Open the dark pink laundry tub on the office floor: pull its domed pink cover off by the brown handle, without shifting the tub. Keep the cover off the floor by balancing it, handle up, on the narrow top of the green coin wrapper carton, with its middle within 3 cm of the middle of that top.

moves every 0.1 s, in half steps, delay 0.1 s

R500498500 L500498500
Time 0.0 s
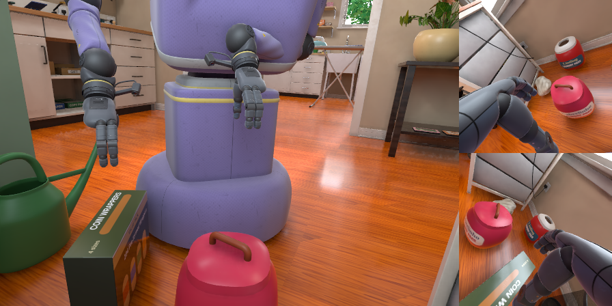C518 R441546392500600500531500405083t517489604i526592607m507592607e400459465 L513527407500600499468501595082t517511604i526408607m507408607e558481486

Lt509494502i500497499m500497499
Lt536472499i500489497m500489497
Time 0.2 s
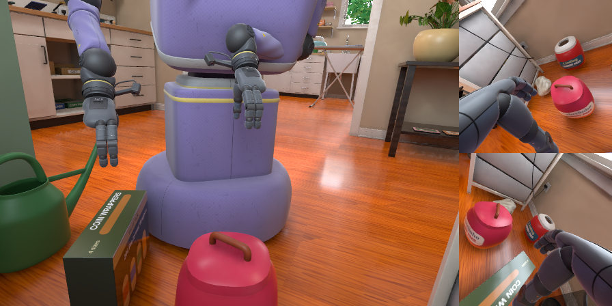C518 R441546392500600501531501405083t517489604i526592607m507592607e400459464 L513527407500600499468501595082t517511604i526408607m507408607e558481486

R501496503 Lt551446486i500473488m500473488
Lt541426469i500472486m500472486
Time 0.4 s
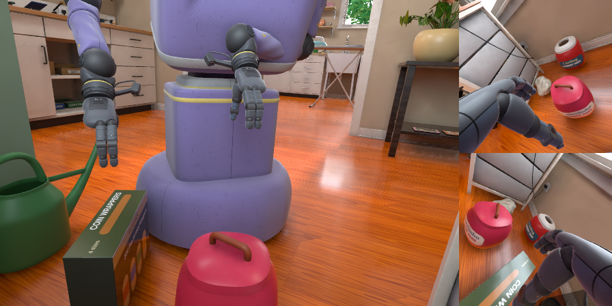C518 R441546392500600501531501405083t517489604i526592607m507592607e400459464 L513527407500600499468501595081t537498606i526402605m507402605e558481486

Lt504423459i500477485m500477485
Lt484446469i500488490m500488490
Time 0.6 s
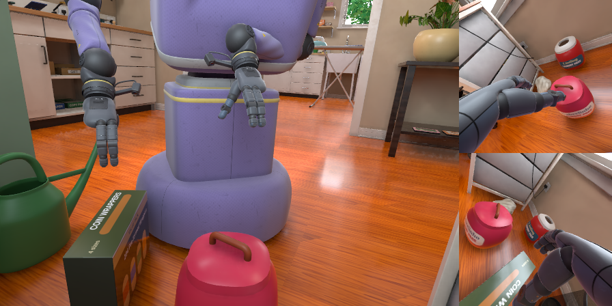C518 R441546392500600501531501405083t517489604i526592607m507592607e400459465 L513527407500600499468501595046t572441580i526379593m507379593e558481486

L501498503i500492493m500492493
Lt489491495i500495495m500495495
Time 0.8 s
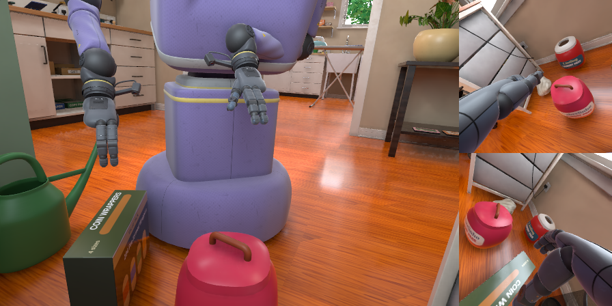C518 R441546392500600501531501405083t517489604i526592607m507592607e400459465 L513527407500600499468501595027t559418567i526375589m507375589e558481486

Rt500501500i500499500m500499500 Lt495497499i500496496m500496496
R510498494503504499500t500511501i500488500m500488500 L501498498500496504500
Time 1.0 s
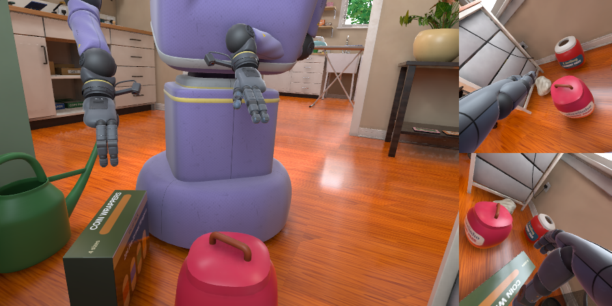C518 R441546392500600501531501405083t517489604i526592607m507592607e400459465 L513527407500600499468501595026t553413564i526371586m507371586e558481486

R525498485509510500500 L504498495502490510500
R546496473516520499500t500515501i500489500m500489500 L506498492502480519500t499499499i500499499m500499499
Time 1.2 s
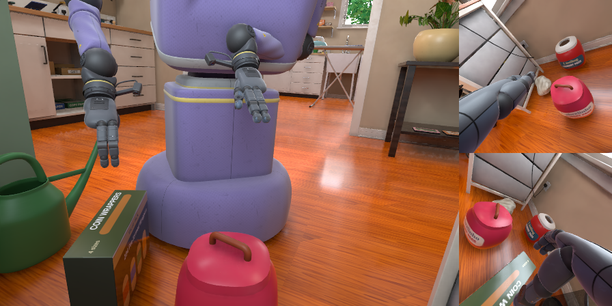C518 R444546391500600504528504404071t517497605i526583607m507583607e402461463 L513527407496600500465499594027t552413564i526370585m507370585e558481486

R565496462523528498500t500513500i500489500m500489500 L508498488502470528500
R583498451529536496500t500513500i500488500m500488500 L510498485504464533500i500499499m500499499
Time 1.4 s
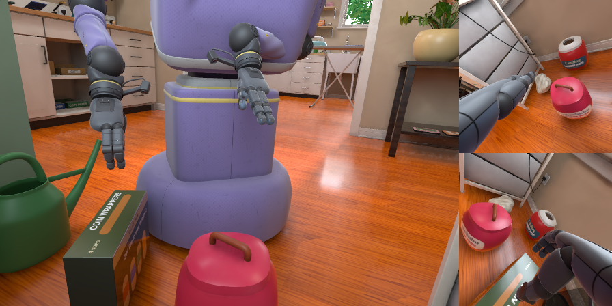C518 R451546387502599512518512402058t517504606i526578607m507578607e408467460 L513527405486599500455494589026t551412564i526370584m507370584e556480487

R594500443533540496500t500513500i500488500m500488500 L510500483506458538500e501500494
R602500440537542493500t500505500i500489500m500489500e597562409 L511502481507456541500e508504488
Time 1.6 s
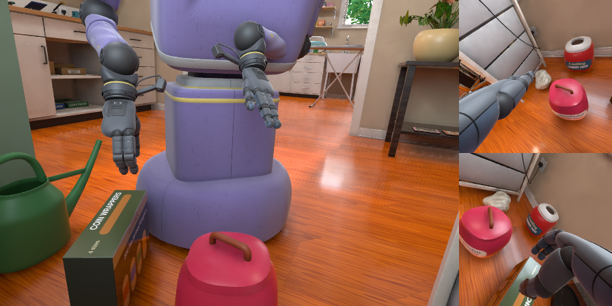C518 R459546382506598521506521402047t517510606i526572607m507572607e414471458 L514527404475597500446487583027t551412563i526370584m507370584e555480488

R604500441538544494500t500503500i500495500m500495500e573544382 L511502481507454541500e503502495
R602500440538544496500t500502500i500496500m500496500e561526365 L509504482506454543500e515504492
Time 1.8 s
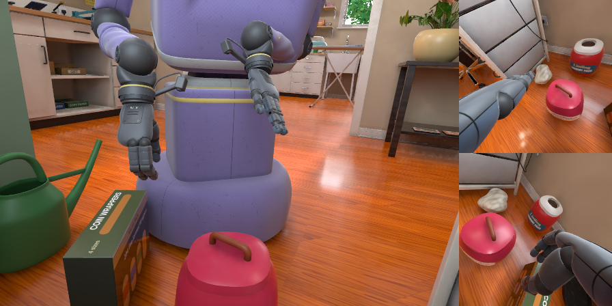C518 R474547374515592537488538408035t517514606i526565607m507565607e428480441 L515528401457590496434472569027t551412563i526369584m507369584e556481486

R599500441538544496500e562510361 L509504482504456542500e535506483
R591502444535542497500t500499500e562496370 L510506483505456540500e537506482
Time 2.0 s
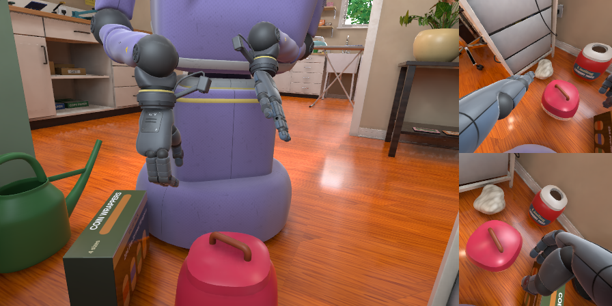C518 R485547368523585546474551418033t517515606i526564607m507564607e435481426 L515528398444582489429459557027t551412563i526369584m507369584e560481485

R580500450529536496500t501508499i500493498m500496499e558486388 L510506485507454541500e531504486
R563498462522528495500t500501500i500499500m500499500e547482412 L508506484506454543500e535504488
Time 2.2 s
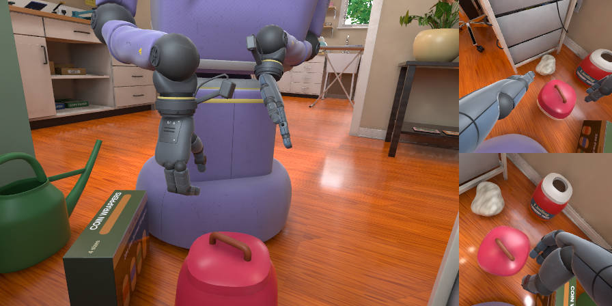C518 R495547363531579552464561429031t517516606i526563607m507563607e441479414 L516529396434573480427446543027t551412563i526369584m507369584e563482483

R543498474517520497500t500508499i500495499m500497499e534482439 L507506486504456542500e529502492
R525498485510512498500t499499500i500502500m500502500e522488464 L507506486505456540500e520500494
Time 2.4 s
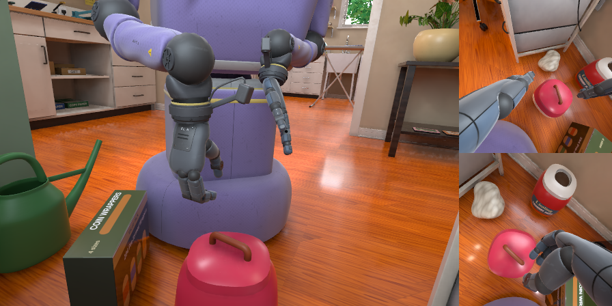C518 R500547360536575555459566437027t517519605i526561606m507561606e445478407 L517529394428562470431434530027t551412563i526369584m507369584e567482483

Ri500502500m500502500e510494485 L507508486507454541500e509500500
L505508485506454543500e506500501
